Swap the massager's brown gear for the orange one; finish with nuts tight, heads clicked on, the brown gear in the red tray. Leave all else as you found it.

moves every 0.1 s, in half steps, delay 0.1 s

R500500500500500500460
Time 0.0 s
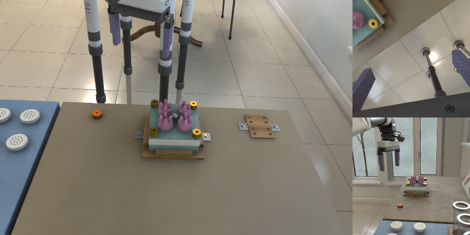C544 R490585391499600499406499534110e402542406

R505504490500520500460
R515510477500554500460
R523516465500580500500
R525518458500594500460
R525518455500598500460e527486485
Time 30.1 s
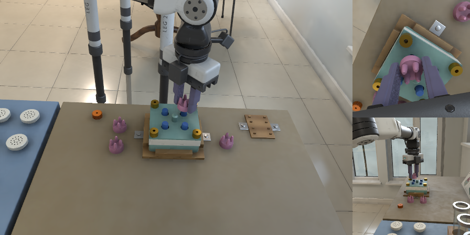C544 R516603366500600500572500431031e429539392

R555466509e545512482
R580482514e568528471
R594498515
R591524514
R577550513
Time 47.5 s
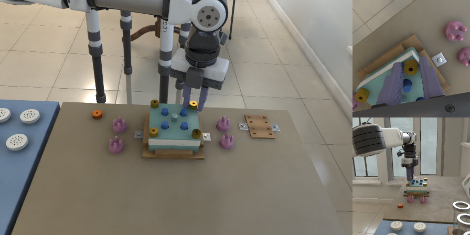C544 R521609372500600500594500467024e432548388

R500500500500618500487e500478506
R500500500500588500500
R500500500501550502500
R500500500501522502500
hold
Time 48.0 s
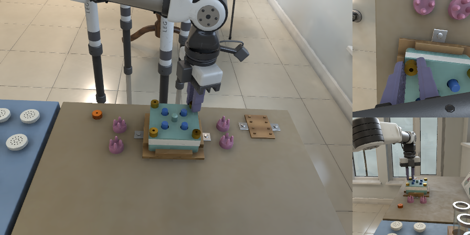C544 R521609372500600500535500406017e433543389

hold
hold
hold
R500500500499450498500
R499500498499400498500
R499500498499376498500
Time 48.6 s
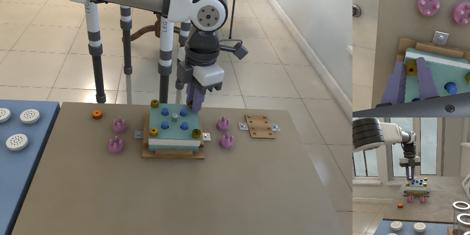C544 R521609372500600500554500416017e432544389

R500500497499376498500
R502500499499376498500
R502500499499376498500e498530494
R499500498499376498500
R499500498499376498500
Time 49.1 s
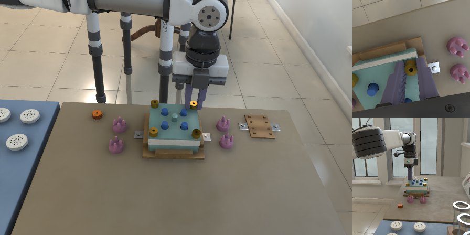C544 R521609372500600500599500511017e432550388

R499500498499376498500
R502500499499376498500
R502500499499376498500
R499500498500376497500
R499500498500376497500
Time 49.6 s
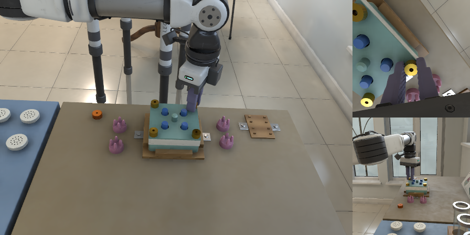C544 R521609372499600500534500594017e432555387

R499500498499376498500
R500500500499376498500e505524496
R500500500499374498500
R500500500499374498500
R499500498499376498500
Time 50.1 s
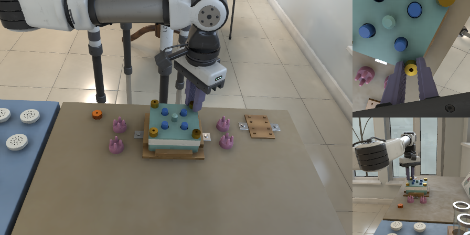C544 R521609372500600500431500572017e432561386

R499500498500376500500
R499500498500376500500
R500500500499376498500
R500500500499376498500
R500500500499376498500
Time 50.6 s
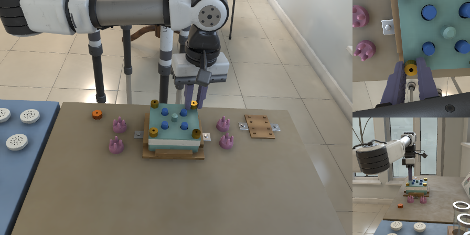C544 R521609372500600500405500470017e433563386

R499500498499382498510
R499500498500414500507
R499500498500450500500
R500500500500478500500
hold
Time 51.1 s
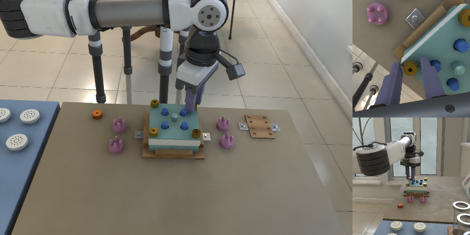C544 R521609372500600500452500413027e433564386

hold
hold
hold
hold
hold
R500500500500550500500e500502500
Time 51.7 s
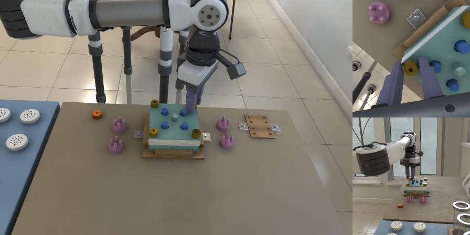C544 R521609372500600500452500412024e433564386

R500500500500598500500
R500500500500622500500
R500500500501624502500
R500500500501624502500e500494500
R500500500500624500500
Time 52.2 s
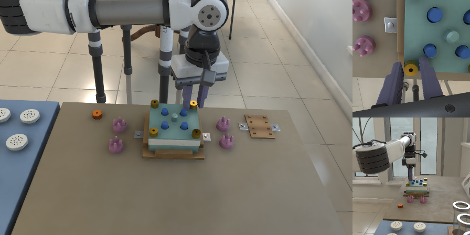C544 R521609372500600500402499481024e433563386

R500500500500624500500
R500500500500624500500
R500500500501624502500
R500500500501624502500e498492501
R500500500500624500500
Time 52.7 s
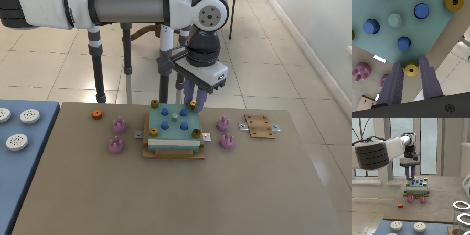C544 R521609372499600500440500580024e433560386

R500500500500624500500
R500498500500624500500
R500500500500624500500
R500500500501624502500e501486502
R500500500501624502500
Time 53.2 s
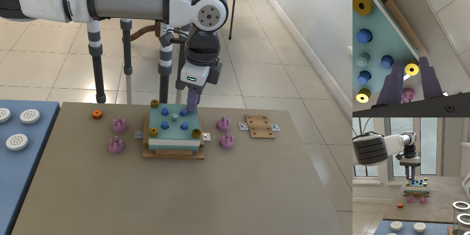C544 R521609372500600500545500590024e432556387

R502500499500624500500
R500500500500624500500
R501500502501624502500
R501498502501624502500e503482503
R500500500500624500500
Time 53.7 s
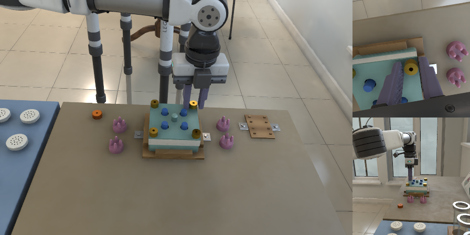C544 R521609372500600500600500500024e432551387

R500500500500624500500
R500500500501624502500
R502500499501618502487
R500500500500588500500
R500498500500550500500
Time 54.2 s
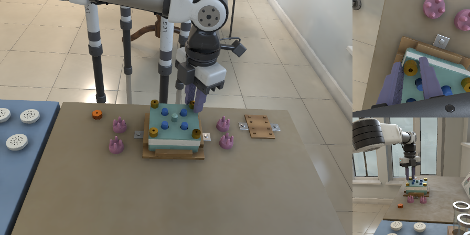C544 R522609372500600500548500412024e433545389

R500500500500522500500
hold
hold
hold
hold
R499500498500450500500e496520495
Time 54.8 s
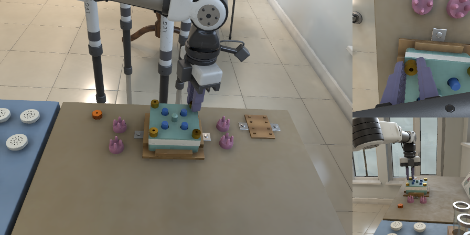C544 R521609372500600500534500406017e433543389

R499500498500400500500
R499500498499376498500
R500500497499376498500
R500500497499376498500
R500500497499376498500
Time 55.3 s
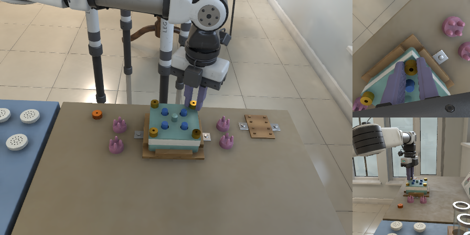C544 R521608372500600500595500467017e432548388

R500500497499376498500
R500500497499376498500
R500502497499376498500
R500500497500376497500
R500502497500376497500e499528496
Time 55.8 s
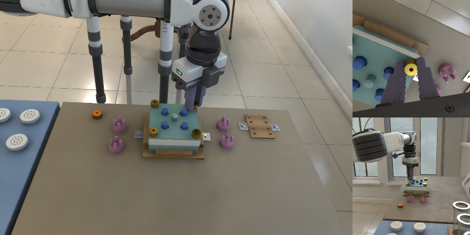C544 R521608372499600500571501570017e433553387

R500502500500376497500
R500502500499376498500
R500502500499376498500
R500502500500376497500
R499502498500376497500
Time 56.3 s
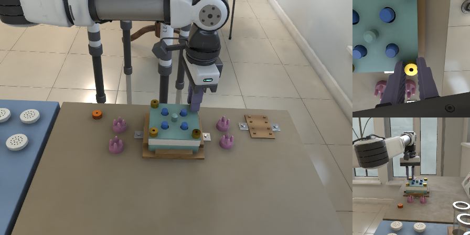C544 R521608372499600500469500595017e433558386

R499502498499376498500
R500502500499376498500
R500502500500376500500
R500502500500376500500e503520497
R500502500499376498500
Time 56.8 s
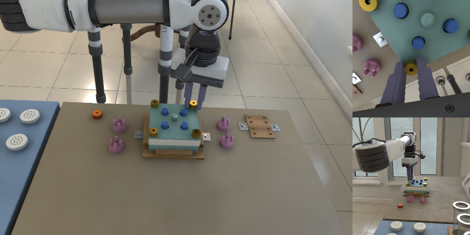C544 R521608372500600500401500515017e433561386

R500502500499376498500
R499502498499374498500
R499502498500380500510
R499502498500414500507
R499502498500450500500
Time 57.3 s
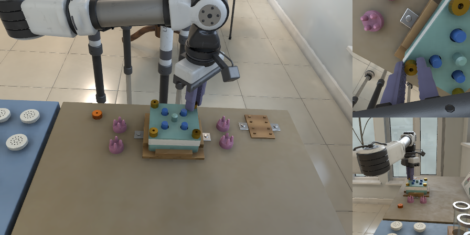C544 R522608372500600500440500420017e433565385

hold
R500502500500494500500
hold
hold
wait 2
R500498500500550500500
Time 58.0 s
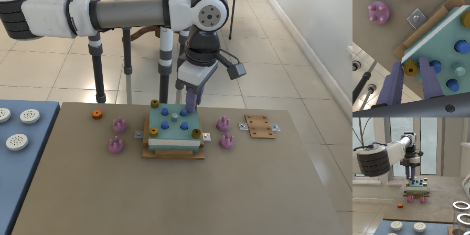C544 R521609372500600500452500412024e433565385

R500498500500598500500e496498501
R500500500500622500500
R500502500500624500500
R500500500501624502500
R500498500501624502500
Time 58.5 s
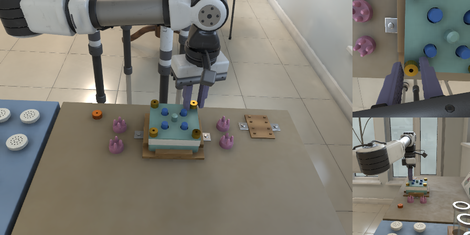C544 R521609372500600499402500481024e433564386

R500500500500624500500e498490501
R500500500500624500500
R500500500500624500500
R500500500501624502500
R500500500500624500500e498492501
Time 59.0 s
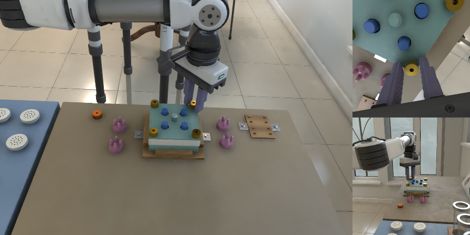C544 R521608372499600500440500580024e433560386

R500500500500624500500
R500500500500624500500
R500500500501624502500
R500500500501624502500
R500500500500624500500
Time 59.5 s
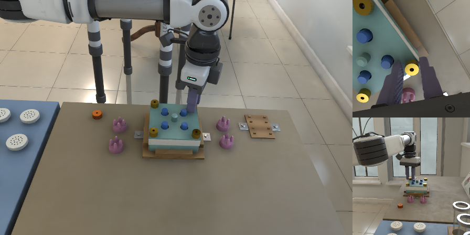C544 R521609372499600500545500589024e432556386

R500498500500624500500e495484504
R500500500500624500500
R500500500501624502500
R500500500501624502500
R500498500500624500500e501480504
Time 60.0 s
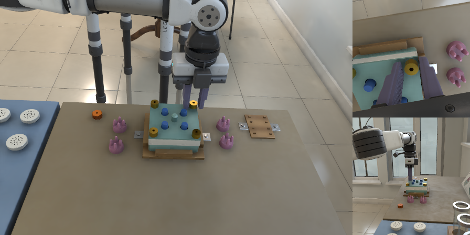C544 R521608372500600500600500500024e432551387

R500500500500624500500
R501500502500624500500
R502500499501618502487
R500500500501588502500
R500500500500550500500
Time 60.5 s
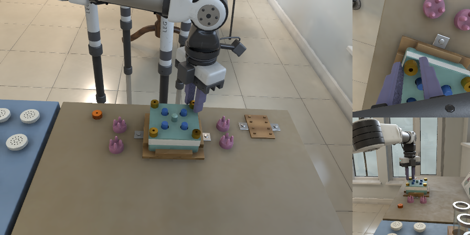C544 R521608372500600500548500412023e432545389

R500500500500522500500
Re499506498
hold
hold
hold
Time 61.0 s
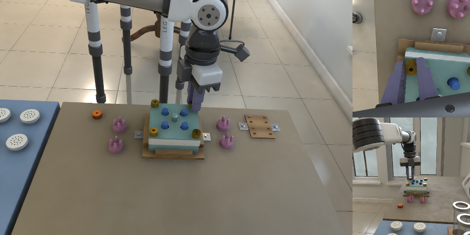C544 R521608372500600500534500406017e433544389

hold
R499500498500450500500
R499500498499400498500
R500500500499378498500
R500500500499378498500
R500500500500376500500
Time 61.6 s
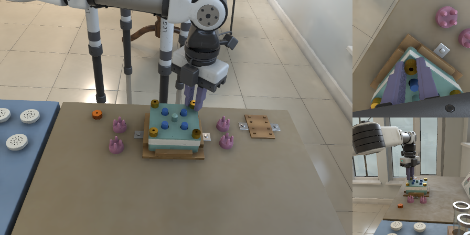C544 R521608372500600500585500447016e432547388

R500500500500374500500
R500500500499376498500
R500500500499376498500e496528495
R500500500499376498500
R500500500499376498500
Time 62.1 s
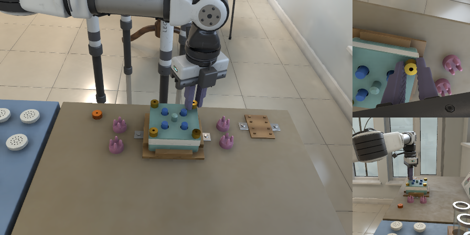C544 R521608372500600500590500543016e432553387

R499500498500376497500
R499500498500376497500
R499500498499376498500
R499502498500376500500
R499500498500376500500
